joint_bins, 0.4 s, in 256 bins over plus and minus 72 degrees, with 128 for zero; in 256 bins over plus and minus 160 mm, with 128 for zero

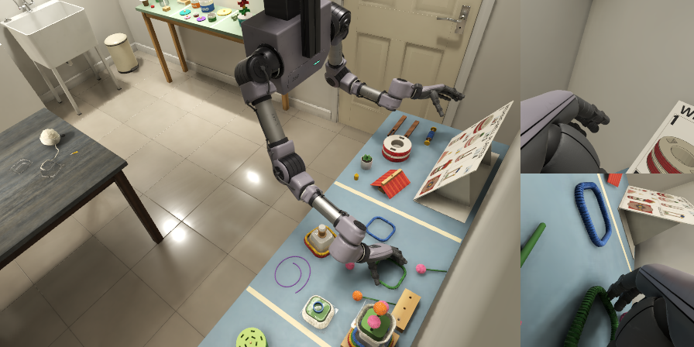R joints 33 14 53 61 -64 -121, 649 -283 17, 59 2 -80, 4 100 6, 96, tips 14 -12 123, 25 100 124, 5 97 125, -15 89 122, -37 89 109. L joints -15 18 109 -46 -45 129, 486 428 192, 86 -3 -51, -16 -96 -22, 96, tips 15 12 123, 26 -105 124, 5 -106 125, -16 -106 122, -40 -102 103. Torso joints 514. Base. Camera 838 -886 1151, -54 42 -73, 71 70 -13

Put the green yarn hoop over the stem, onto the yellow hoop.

125 129 140 125 124 137 213 129 128 127 128 128 128 128 128 128 128 128 128 128 128 128 128 128 128 128 128 128 255 128 128 128 128 128 128 128 128 128 128 128 128 128 128 128 128 128 128 128
